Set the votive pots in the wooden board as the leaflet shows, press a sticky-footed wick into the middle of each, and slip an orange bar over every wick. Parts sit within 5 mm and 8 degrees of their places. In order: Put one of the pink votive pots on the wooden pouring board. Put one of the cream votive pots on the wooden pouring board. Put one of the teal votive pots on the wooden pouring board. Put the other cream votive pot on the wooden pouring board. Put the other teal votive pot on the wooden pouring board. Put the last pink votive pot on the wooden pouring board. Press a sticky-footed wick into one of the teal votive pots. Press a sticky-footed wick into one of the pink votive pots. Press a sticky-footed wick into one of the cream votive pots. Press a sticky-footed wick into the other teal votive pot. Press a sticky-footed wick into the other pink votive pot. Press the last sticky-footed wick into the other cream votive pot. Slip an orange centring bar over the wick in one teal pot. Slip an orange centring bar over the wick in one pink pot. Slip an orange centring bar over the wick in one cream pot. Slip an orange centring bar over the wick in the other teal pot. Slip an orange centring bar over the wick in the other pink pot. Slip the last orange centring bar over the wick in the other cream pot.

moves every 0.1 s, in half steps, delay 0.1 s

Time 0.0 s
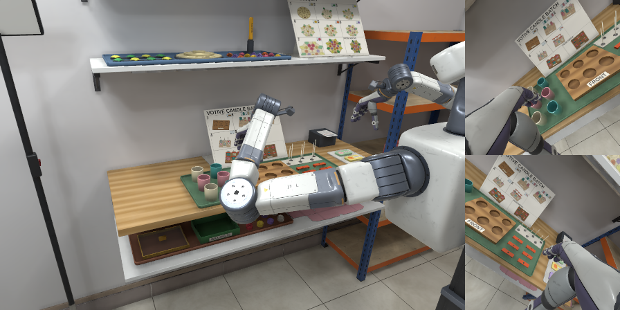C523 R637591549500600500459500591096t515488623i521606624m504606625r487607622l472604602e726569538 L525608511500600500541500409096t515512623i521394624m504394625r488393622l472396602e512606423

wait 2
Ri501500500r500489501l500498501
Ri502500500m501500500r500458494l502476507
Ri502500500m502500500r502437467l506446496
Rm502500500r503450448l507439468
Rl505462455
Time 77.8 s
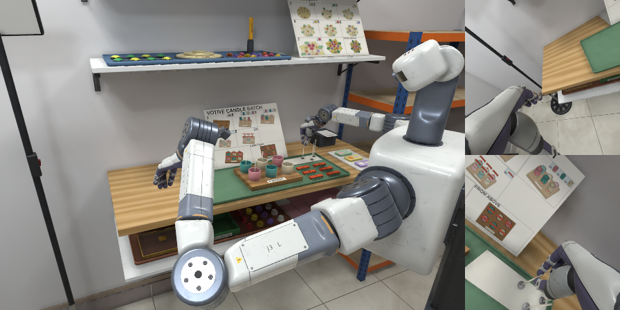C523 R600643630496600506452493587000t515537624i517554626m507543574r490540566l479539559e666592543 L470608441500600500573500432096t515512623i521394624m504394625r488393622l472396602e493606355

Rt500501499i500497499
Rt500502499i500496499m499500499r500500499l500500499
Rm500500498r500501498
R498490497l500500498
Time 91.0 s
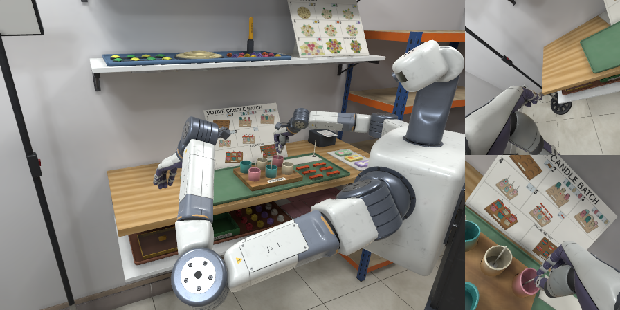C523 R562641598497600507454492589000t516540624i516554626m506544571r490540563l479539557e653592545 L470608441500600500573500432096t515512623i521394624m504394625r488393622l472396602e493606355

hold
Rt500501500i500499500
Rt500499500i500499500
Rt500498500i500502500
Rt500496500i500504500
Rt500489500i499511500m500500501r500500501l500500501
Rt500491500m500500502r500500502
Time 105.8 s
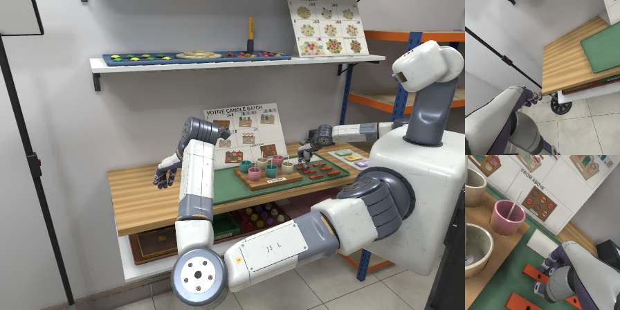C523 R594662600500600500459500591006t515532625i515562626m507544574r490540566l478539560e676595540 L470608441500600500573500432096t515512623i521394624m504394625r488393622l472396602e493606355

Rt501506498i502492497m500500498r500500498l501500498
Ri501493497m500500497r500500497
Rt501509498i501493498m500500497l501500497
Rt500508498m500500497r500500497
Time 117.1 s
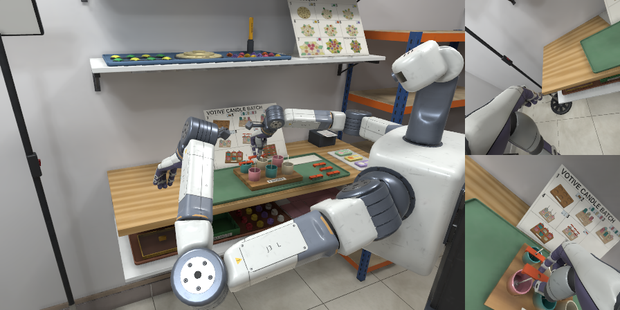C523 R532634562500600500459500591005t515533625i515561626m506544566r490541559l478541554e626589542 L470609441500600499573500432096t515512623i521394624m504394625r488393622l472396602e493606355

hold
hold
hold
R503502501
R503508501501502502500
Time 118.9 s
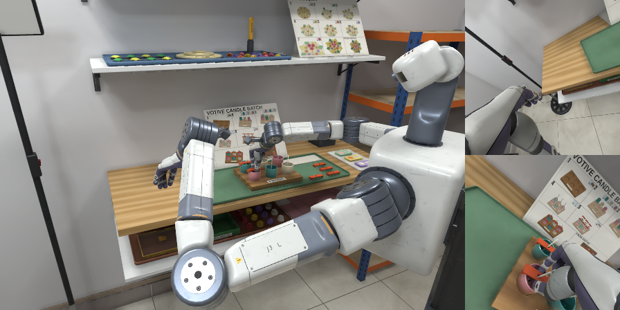C523 R532647561499600500460500592006t515532625i515561626m506544566r490541559l478541554e626595541 L470608441500600500573500432096t515512623i521394624m504394625r488393622l472396602e493606355

Rt500495499i499505499
Ri500505499m500499503r500500502l500499502
Rt501498499i500502499m500499505r500500504l501498503
Rm500500505r500500504
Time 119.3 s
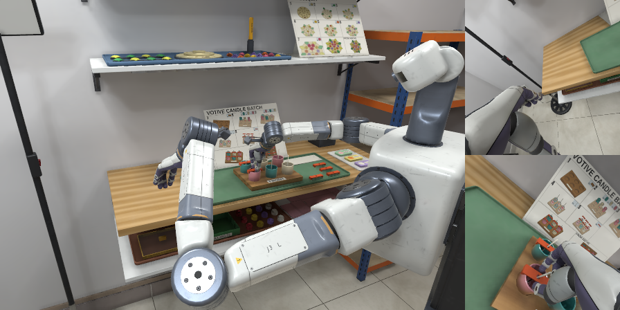C523 R532647561499600500460499592011t515528624i515566625m506543568r490540560l478540555e626595541 L470608441500600500573500432096t515512623i521394624m504394625r488393622l472396602e493606355

Ri500499500m500500505r500500504l501499503
R500498500t500503500i500497500r500500503l500500503
R500492500t500506499i500495499m500500499r500501500l500501500
R500478500m500500497r500500497l501501498
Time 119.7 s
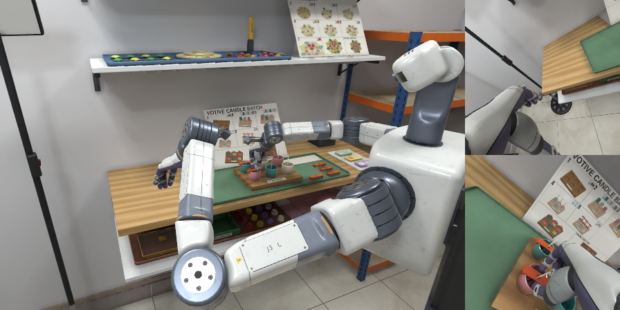C523 R532647561500600500460500592011t515529624i515566625m507543573r490540565l479538558e626595541 L470608441500600500573500432096t515512623i521394624m504394625r488393622l472396602e493606355

R502462499t500498501i500501501m500501501r500500501l500500501
R511446502i500503501m500500502l500500502
R528438505r500500502
R558444514t500498500m500500502r500500501
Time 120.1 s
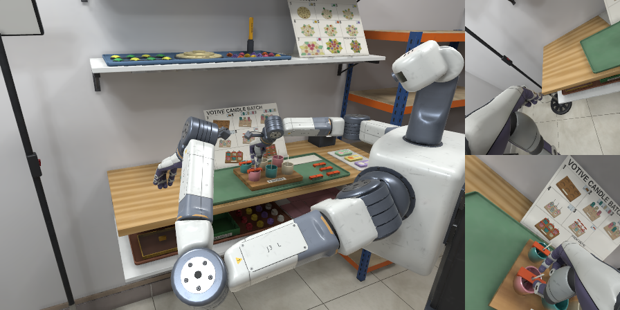C523 R533639562500600500460499592009t515530624i515565626m507543573r490540565l478539559e628590542 L470609441500600500573500432096t515512623i521394624m504394625r488393622l472396602e493606355

R583456518
R601474523
R606490524
R608504523
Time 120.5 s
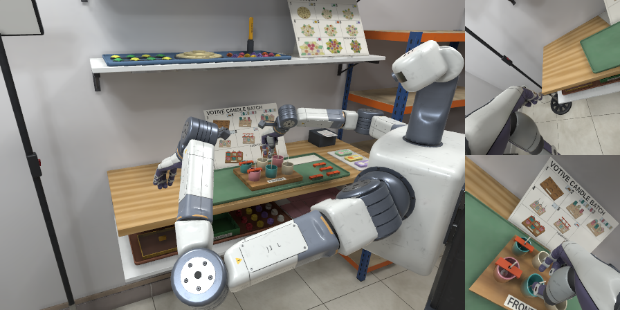C523 R547631565499600501460499592011t515528624i515565626m507543575r490540566l478539559e642588545 L470608441500600500573500432096t515512623i521394624m504394625r488393622l472396602e493606355

R605512522
R604518521
R605526522499500498500
R601532523
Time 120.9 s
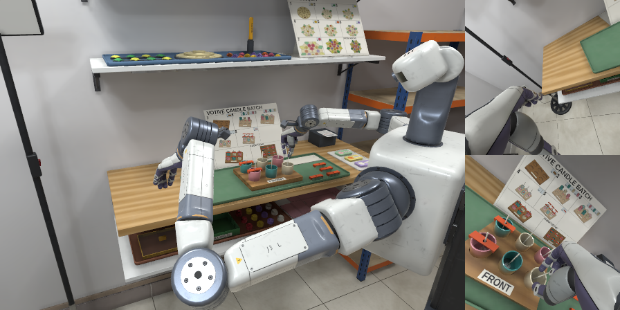C523 R572633569499600501460499592011t515528624i515565626m507543575r490540566l478539559e669588542 L470609441500600500573500432096t515512623i521394624m504394625r488393622l472396602e493606355

R597540521
R593552519
R587560518
R576568518
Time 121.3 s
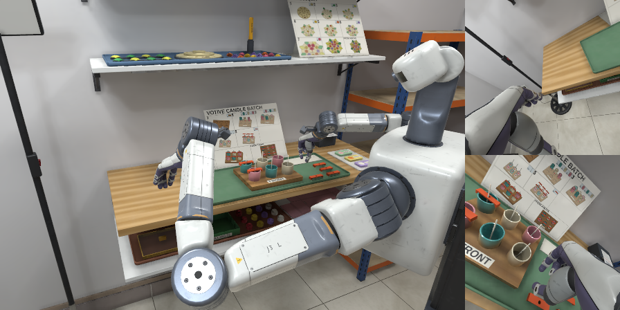C523 R592642573500600500460500592011t515528624i515565626m507543575r490540566l478539559e686588536 L470608441500600500573500432096t515512623i521394624m504394625r488393622l472396602e493606355

R562572513
R543570509
R525560505
R512546504
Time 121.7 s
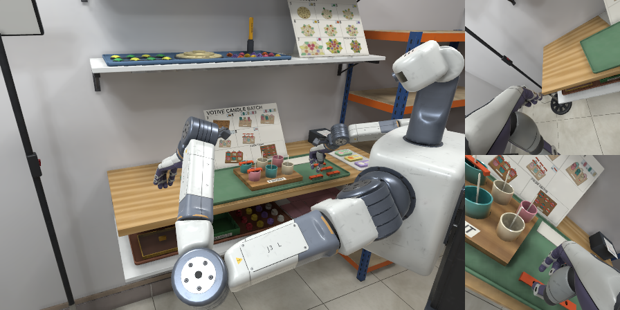C523 R603656576500600500460500592011t515528624i515565626m507543575r490540566l478539559e692589533 L470608441500600500573500432096t515512623i521394624m504394625r488393622l472396602e493606355

R506532501
R502518499
hold
hold
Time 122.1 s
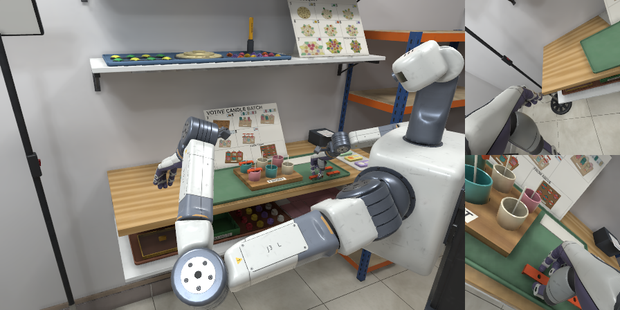C523 R604662576500600500460500592011t515528624i515565626m507543575r490540566l478539559e692590533 L470608441500600500573500432096t515512623i521394624m504394625r488393622l472396602e493606355

hold
R499500503500498500500t500505500i500495500
hold
Rt500505500i500494500
Rt500501500i500498500
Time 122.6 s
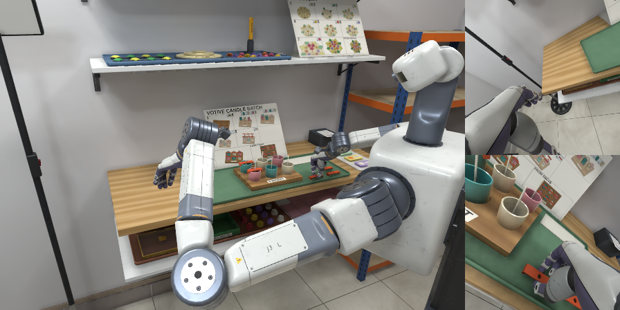C523 R604662576500600500459500591006t515531625i515562626m507543575r490540566l478539559e692590533 L470608441500600500573500432096t515512623i521394624m504394625r488393622l472396602e493606355

Rt500505498i501494498m500500498r500500499l500500499
R500500500m500500497r500500497l501500497
Rt500508498i501493498m500500497
Rm500500497r500500497
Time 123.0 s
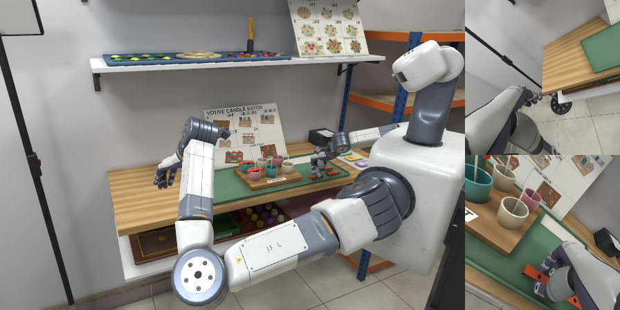C523 R604662576500600500459500591005t515531624i516561625m507544572r490540563l479539557e692589533 L470608441500600500573500432096t515512623i521394624m504394625r488393622l472396602e493606355

Rt501507499m500500497r500500497l500500498
R498490501i501493498m500500497
R497474499
R491454501m500500497r500501498l500501499
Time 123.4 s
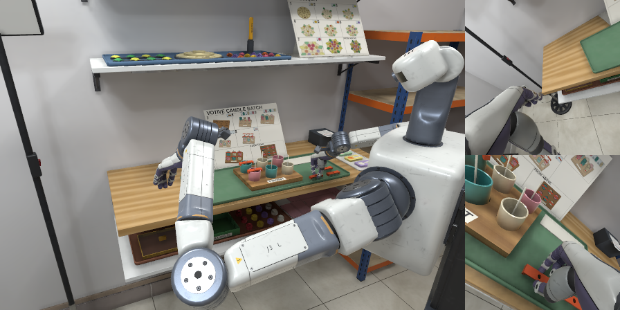C523 R604660576500600500459500591005t515532625i515561626m507544569r490540561l479539555e692589533 L470609441500600500573500432096t515512623i521394624m504394625r488393622l472396602e493606355

R483438504
R470426506499500498500
R454420510e468488520
R439422513
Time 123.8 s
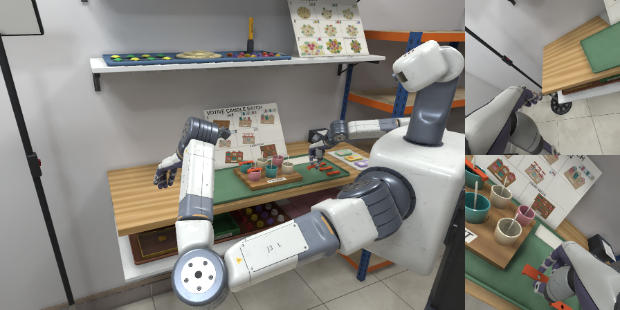C523 R600648577500600500459500591005t515532625i515561626m507544567r490541559l478540554e691588533 L470608441500600500573500432096t515512623i521394624m504394625r488393622l472396602e493606355

R425428515
R416440516
R410448518
R406456519
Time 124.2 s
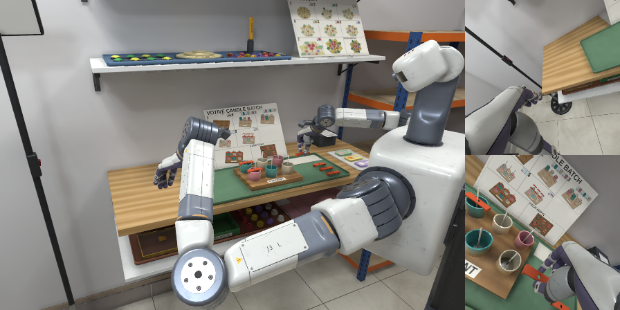C523 R582633581500600499459501591005t515532625i515561626m507544567r490541559l478540554e674586541 L470608441500600499573500432096t515512623i521394624m504394625r488393622l472396602e493606355

R402466519
R400476520
R398484522
R399496519
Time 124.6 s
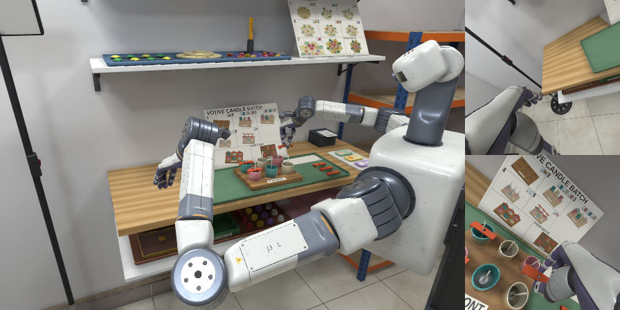C523 R562627585501600499459501591005t515532625i515561626m507544567r490541559l478540554e653586545 L470608441500600499573500432096t515512623i521394624m504394625r488393622l472396602e493606355

R405508517
R419522517
R439532513
R461536507
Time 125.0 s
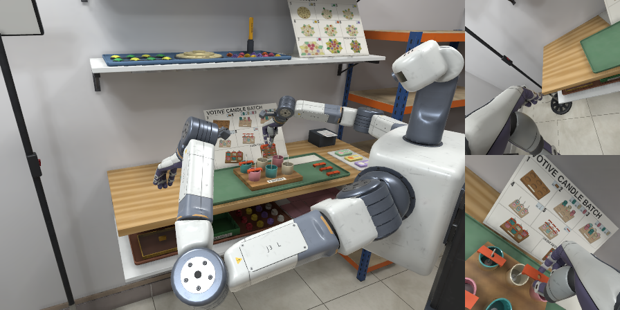C523 R546630588501600499459501591005t515532625i515561626m507544567r490541559l478540554e638587545 L470609441500600499573500432096t515512623i521394624m504394625r488393622l472396602e493606355

R481532504
R492522503
hold
R500502500
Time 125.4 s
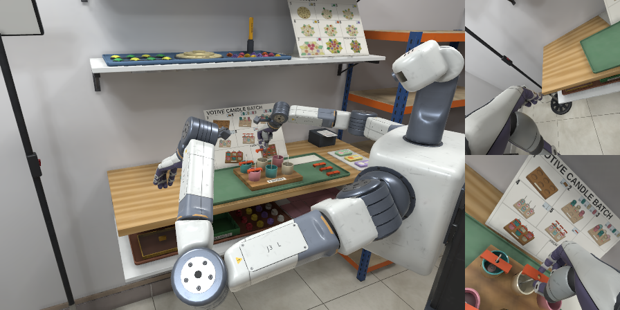C523 R542635589501600500459501591005t515532625i515561626m507544567r490541559l478540554e632589543 L470608441500600500573500432096t515512623i521394624m504394625r488393622l472396602e493606355

hold
hold
R501520502501502502500
R501540502
R501552502500502500500
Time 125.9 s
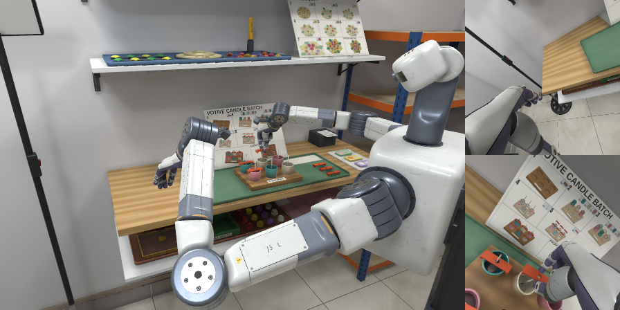C523 R542638589500600500460500592005t515532625i515561626m507544567r490541559l478540554e633591543 L470608441500600500573500432096t515512623i521394624m504394625r488393622l472396602e493606355

R501548502498502501500
R500538500
R500524500
R500510500
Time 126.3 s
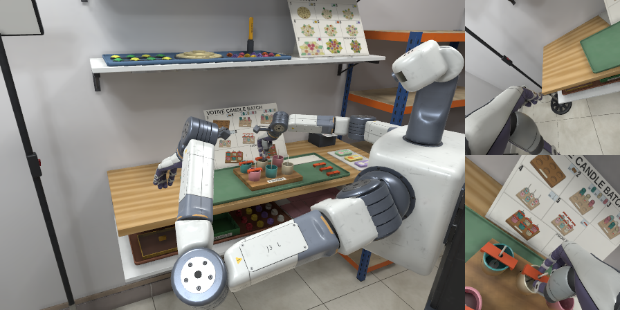C523 R542647590499600499461500592005t515532625i515561626m507544567r490541559l478540554e632594543 L470609441500600499573500432096t515512623i521394624m504394625r488393622l472396602e493606355

hold
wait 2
Rt501504499i501497499
Rt499500500i500499500
Rt500498500i500502500
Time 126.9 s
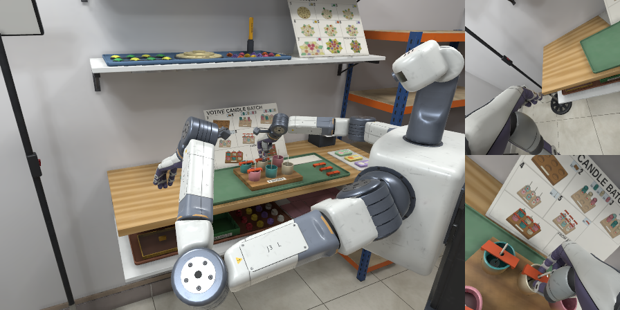C523 R542647590499600499461500592006t515532625i516561626m507544567r490541559l478540554e633594543 L470608441500600500573500432096t515512623i521394624m504394625r488393622l472396602e493606355

Rt500496500i499504500
Rt500496500
hold
hold
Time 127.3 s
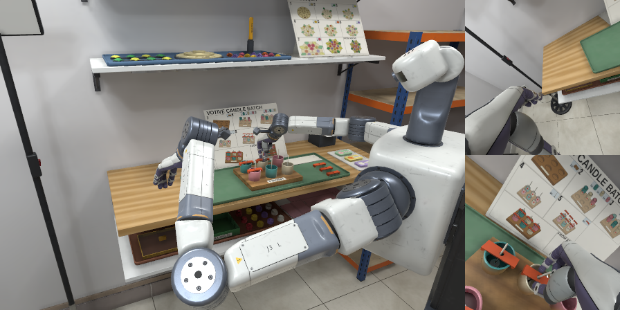C523 R542647590499600500461500592010t515529624i515564626m507544566r490541559l478540554e633594543 L470608441500600500573500432096t515512623i521394624m504394625r488393622l472396602e493606355

hold
R500500500t500497500i500502500
R500498500
R500486500
R500470500t500497500
R508452502t500499500m500500501r500500501l500500501
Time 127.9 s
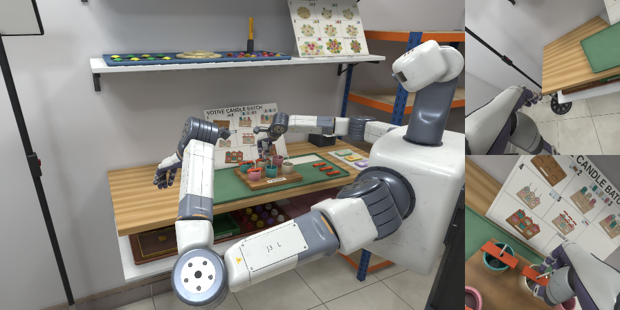C523 R542645590499600499461500592014t515526624i515566626m507544566r490541559l478540554e633593543 L470609441500600500573500432096t515512623i521394624m504394625r488393622l472396602e493606355

R523440501t500502500m500499503r500499503l500500502
R549444505i500499500m500498504r500498503
R582456509m500499504r500498503l500500502
R604474513500498500500t500501500r500500502
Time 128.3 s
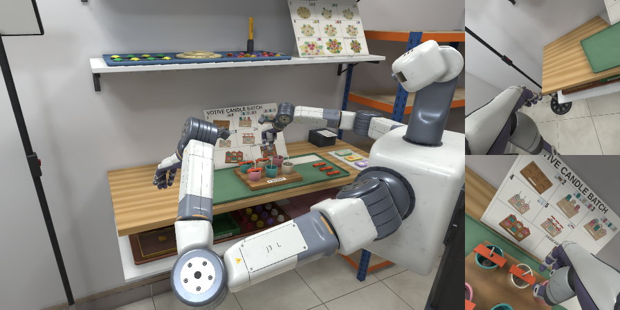C523 R552634591499600500461500592011t515528624i515566626m507542570r490539562l478540556e642589545 L470609441500600500573500432096t515512623i521394624m504394625r488393622l472396602e493606355

R612490515m499500502r500500502l500500502
R611502513m499500502
R611508513m500501502r500501502l501499502
R608514513
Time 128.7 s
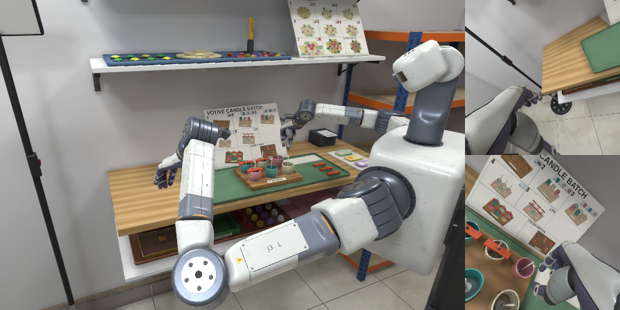C523 R575633593499600500460500592011t515528624i515566626m506542573r490539565l478540558e664588544 L470608441500600500573500432096t515512623i521394624m504394625r488393622l472396602e493606355

R610520514m500501501
R608526513m500501501
R607532514
R603542512
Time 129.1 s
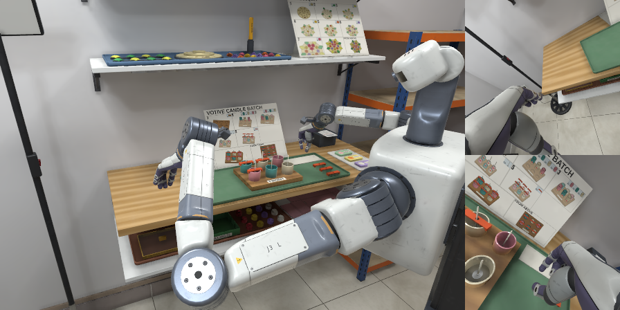C523 R597638596499600500460500592012t515528624i515565626m507543574r491540566l479539559e683587538 L470608441500600500573500432096t515512623i521394624m504394625r488393622l472396602e493606355

R600550511
R590558511500498500500
R580566510
R562570508
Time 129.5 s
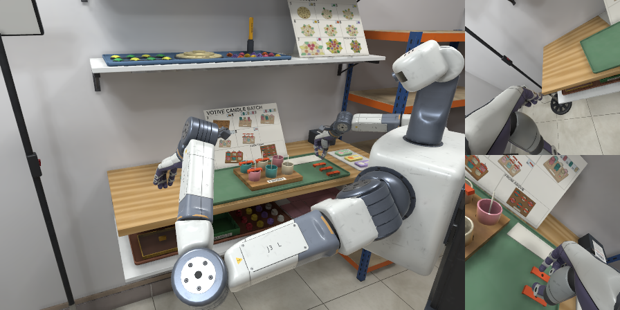C523 R616650598499600500459500591012t515528624i515565626m507543574r491540566l479539559e695586531 L470608441500600500573500432096t515512623i521394624m504394625r488393622l472396602e493606355

R541566506
R524554503
R511540502
R503524501
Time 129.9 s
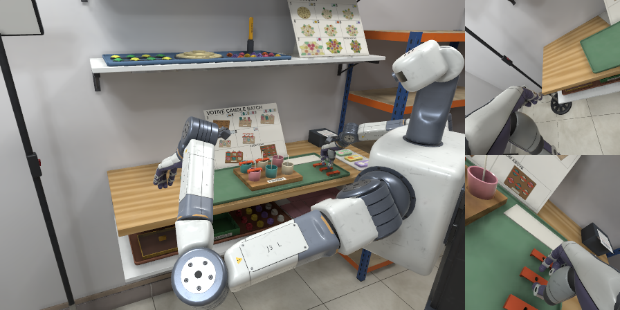C523 R622661598499600500459500591012t515528624i515565626m507543574r491540566l479539559e697587530 L470608441500600500573500432096t515512623i521394624m504394625r488393622l472396602e493606355

R500510500
hold
hold
R502500499501500497500t500505500i500494500
hold
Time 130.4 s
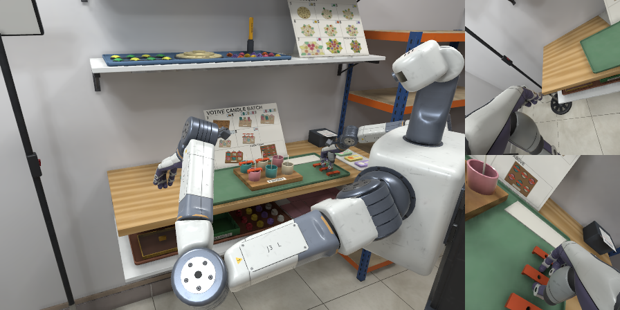C523 R622662598499600500459500591011t515528624i515565626m507543574r491540566l479539559e696587530 L470608441500600500573500432096t515512623i521394624m504394625r488393622l472396602e493606355

R499500498t500505500i501494500
R499500498t500501500
Rt500505499i501493498m500500499r500500499l500500499
Rt501506498i501493497m500500497r500500497l500500497
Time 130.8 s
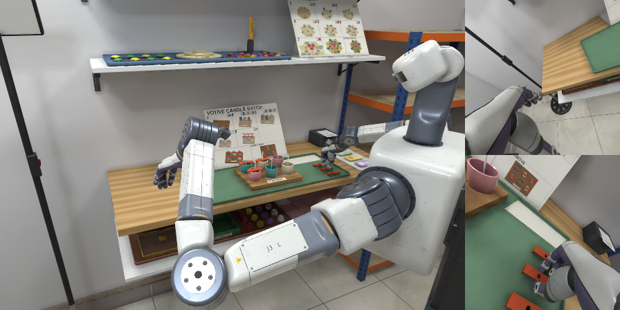C523 R622662598500600500459500591006t515531625i516561626m507544574r491540566l479539559e696587530 L470608441500600500573500432096t515512623i521394624m504394625r488393622l472396602e493606355

Rt501508498i501492498
Rm500500497r500500497
Rm500500497r499500497l500500498
R500490500m500500497l500501498
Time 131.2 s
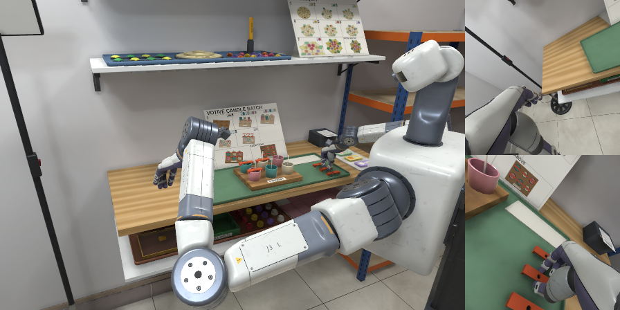C523 R622662598500600500459500591005t515531625i516560626m507544571r491540563l479539556e696587530 L470608441500600500573500432096t515512623i521394624m504394625r488393622l472396602e493606355

R496472498
R487452495m500500497r500501498l500501498
R473436489
R457428483
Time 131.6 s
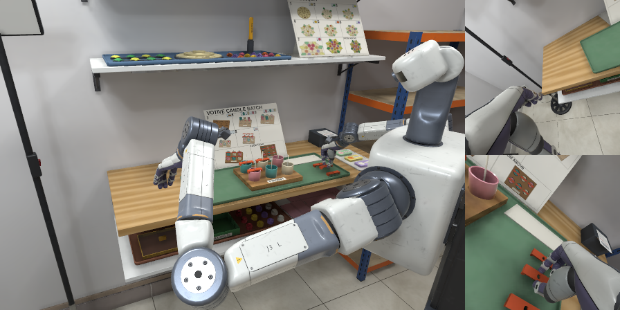C523 R620656597500600500459500591006t515531625i516560626m507544567r490541560l478541554e697586530 L470608441500600500573500432096t515512623i521394624m504394625r488393622l472396602e493606355

R437424475
R420430468
R412440464e448500531
R405450461e438500533
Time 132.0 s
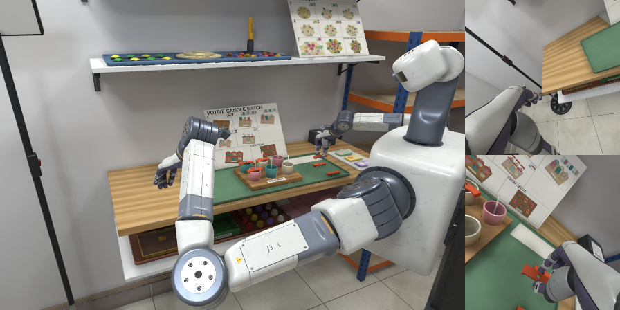C523 R607641592500600500459500591006t515531625i516560626m507544566r490541559l478541553e690586534 L470608441500600499573500432096t515512623i521394624m504394625r488393622l472396602e493606355

R402458460e429500534
R397466457e423500533
R396474458e417504531
R396480458e412506527
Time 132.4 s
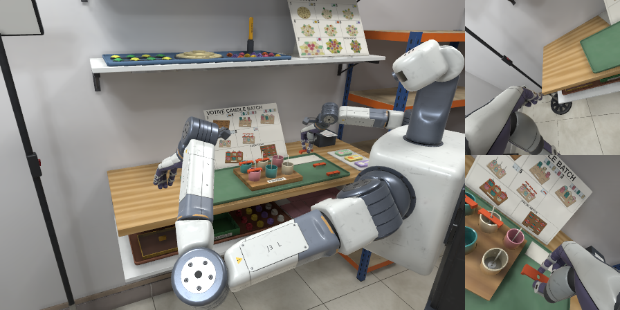C523 R589633585500600500459500591006t515531625i516560626m507544566r490541559l478541553e680586539 L470609441500600499573500432096t515512623i521394624m504394625r488393622l472396602e493606355

R396486458e407502523
R396494458
R398500458
R412508464
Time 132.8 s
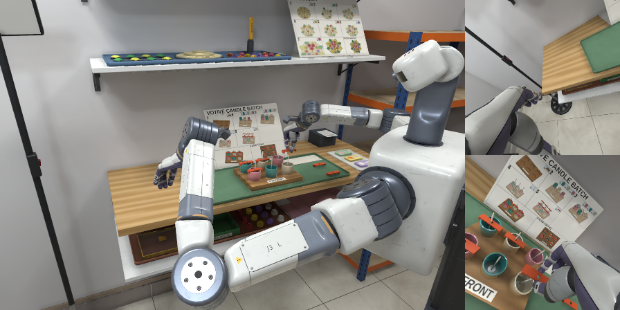C523 R565630576501600500459500591006t515531625i516560626m507544566r490541559l478541553e656587545 L470609441500600499573500432096t515512623i521394624m504394625r488393622l472396602e493606355

R428516469
R451522478
R472526488
R487520495
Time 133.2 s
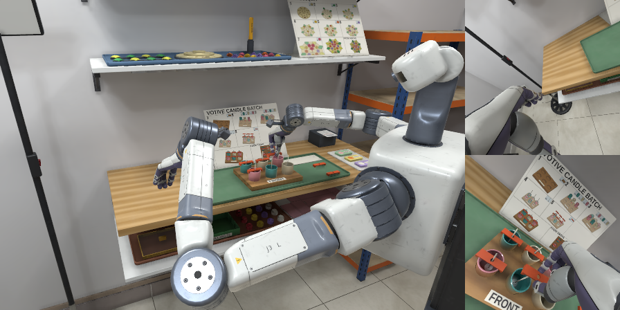C523 R552634570501600500459500591006t515531625i516560626m507544566r490541559l478541553e645589545 L470609441500600499573500432096t515512623i521394624m504394625r488393622l472396602e493606355

hold
hold
hold
R501502502500504500500
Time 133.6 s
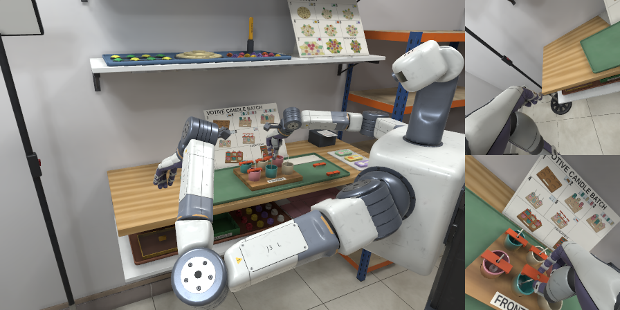C523 R551636570501600500459500591006t515531625i516560626m507544566r490541559l478541553e644590545 L470608441500600500573500432096t515512623i521394624m504394625r488393622l472396602e493606355

R502506503502506499500
R502524503502506499500
R501538502
R500546500
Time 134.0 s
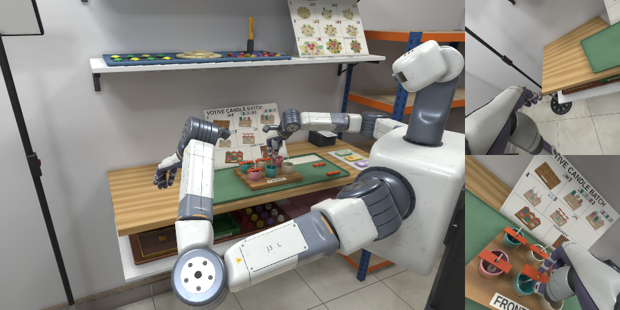C523 R551640570501600501462500593006t515531625i516560626m507544566r490541559l478541553e644591545 L470609441500600500573500432096t515512623i521394624m504394625r488393622l472396602e493606355

R500544500
R500534500
R500522500
R500510500
